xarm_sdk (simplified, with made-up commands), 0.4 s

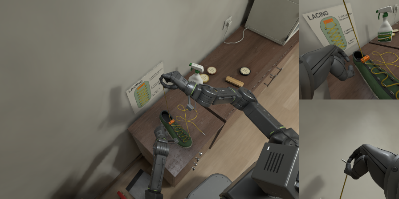R 603 53 597, 74 54 -41, 49 0 87, 0, tips 14 32 90, 16 44 92, 6 37 54, -8 35 48, -18 34 44. L 555 82 170, 13 -45 -88, -96 18 -23, 5, tips 15 -27 91, 15 -52 92, 5 -36 62, -8 -34 55, -18 -33 50. Base. Camera 193 322 1295, 46 -22 -86, -59 -80 -10
right.set_servo_cartesian([603.3, 53.1, 596.7, 115.1, -15.4, 119.1])
right.set_gripper_position(0)
right.move_thumb(14.5, 32.2, 90.3)
right.move_index(16.0, 44.2, 91.5)
right.move_middle(5.7, 37.1, 53.9)
right.move_ring(-8.2, 35.4, 48.5)
right.move_little(-18.1, 34.2, 44.0)
left.set_servo_cartesian([554.6, 82.2, 170.2, -165.4, -24.2, -106.7])
left.set_gripper_position(51)
left.move_thumb(14.6, -26.8, 90.8)
left.move_index(14.8, -52.2, 91.6)
left.move_middle(5.2, -36.3, 62.4)
left.move_ring(-7.9, -34.3, 55.3)
left.move_little(-18.2, -32.6, 50.1)
base.move(0.0, 0.0, 0.0)

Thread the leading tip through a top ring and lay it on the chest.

right.set_servo_cartesian([599.7, 57.6, 681.5, 112.9, -15.5, 121.7])
right.move_thumb(15.4, 35.4, 88.9)
right.move_index(16.7, 40.5, 89.3)
right.move_middle(5.7, 37.1, 53.8)
right.move_ring(-8.2, 34.6, 49.1)
right.move_little(-17.8, 34.2, 44.0)
left.set_servo_cartesian([554.7, 82.0, 170.4, -165.4, -24.2, -106.7])
left.set_gripper_position(46)
left.move_thumb(14.6, -26.9, 90.8)
left.move_index(14.7, -52.0, 91.5)
left.move_middle(5.2, -36.4, 62.6)
left.move_little(-18.1, -32.6, 50.2)
base.move(0.0, 0.1, 0.0)
